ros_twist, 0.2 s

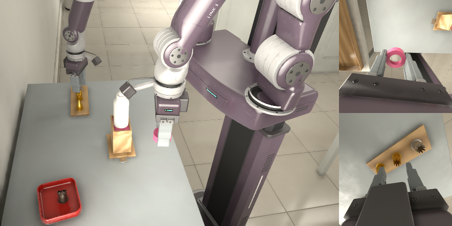R 383 -445 83, -1 1 -100, -61 -79 0, 50. L 338 141 299, 0 1 -100, -42 -91 -1, 42. Base. Camera 638 615 798, -43 -66 -61, -87 48 10

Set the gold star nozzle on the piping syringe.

right_twist: {linear: {x: -0.002, y: -0.005, z: -0.004}, angular: {x: 0.00, y: 0.00, z: 0.00}}
right_gripper: {position: 0.050}
left_twist: {linear: {x: 0.002, y: 0.000, z: -0.001}, angular: {x: 0.00, y: 0.00, z: 0.00}}
left_gripper: {position: 0.032}
cmd_vel: {linear: {x: 0.000, y: 0.000}, angular: {z: 0.00}}
